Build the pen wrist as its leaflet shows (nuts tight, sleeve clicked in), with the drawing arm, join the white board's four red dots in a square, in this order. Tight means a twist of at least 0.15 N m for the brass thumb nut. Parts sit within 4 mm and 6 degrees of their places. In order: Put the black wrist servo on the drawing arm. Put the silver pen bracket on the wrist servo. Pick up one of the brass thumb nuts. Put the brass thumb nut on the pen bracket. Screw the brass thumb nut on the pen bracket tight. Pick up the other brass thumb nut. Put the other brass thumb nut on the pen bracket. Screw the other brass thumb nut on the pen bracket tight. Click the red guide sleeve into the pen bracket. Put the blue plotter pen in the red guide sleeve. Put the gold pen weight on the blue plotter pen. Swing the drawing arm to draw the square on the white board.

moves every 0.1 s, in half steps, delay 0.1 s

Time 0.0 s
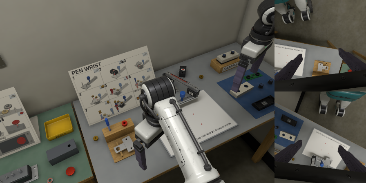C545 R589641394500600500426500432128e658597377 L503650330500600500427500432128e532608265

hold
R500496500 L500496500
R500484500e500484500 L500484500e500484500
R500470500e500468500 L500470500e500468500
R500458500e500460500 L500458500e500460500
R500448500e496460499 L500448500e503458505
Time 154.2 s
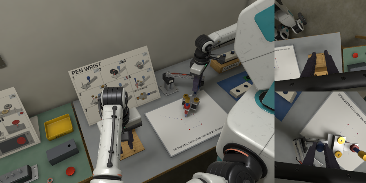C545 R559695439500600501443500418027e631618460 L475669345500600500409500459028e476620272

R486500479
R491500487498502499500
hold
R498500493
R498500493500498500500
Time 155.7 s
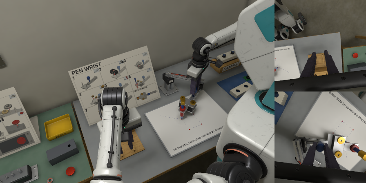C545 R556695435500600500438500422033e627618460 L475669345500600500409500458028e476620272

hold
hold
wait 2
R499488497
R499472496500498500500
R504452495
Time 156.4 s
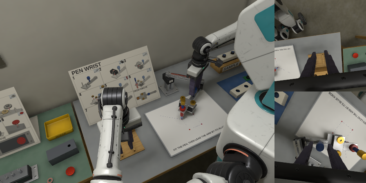C545 R556693435500600500438500422051e627617459 L475669345500600500409500458028e476620272

R513436491500500500540
R531432480500500500540
R552438468500500500540
R565450459498500499540e551476491
R570460455499500497540
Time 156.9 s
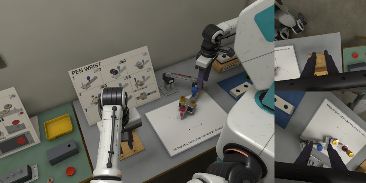C545 R563678431499600501438500421051e633611458 L475669345500600500409500458028e476620272

R562470461501500498540
R550480467499500497537
R534488477
R521492488
R510496495
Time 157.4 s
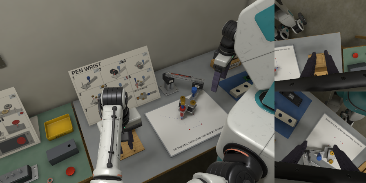C545 R578670421500600500438500421099e644609456 L475669345500600500409500458028e476620272

R503500499500500500500
hold
hold
hold
hold
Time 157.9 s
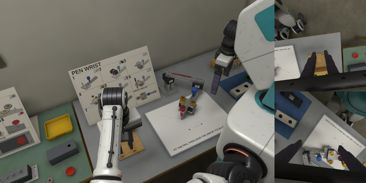C545 R579670420500600500438500421128e645609456 L475669345500600500409500458028e476620272

hold
hold
hold
hold
hold
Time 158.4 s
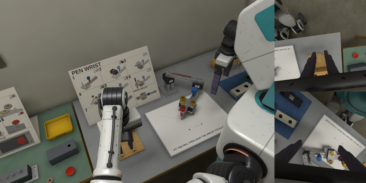C545 R579670420500600500438500421128e645609456 L475669345500600500409500458028e476620272

done
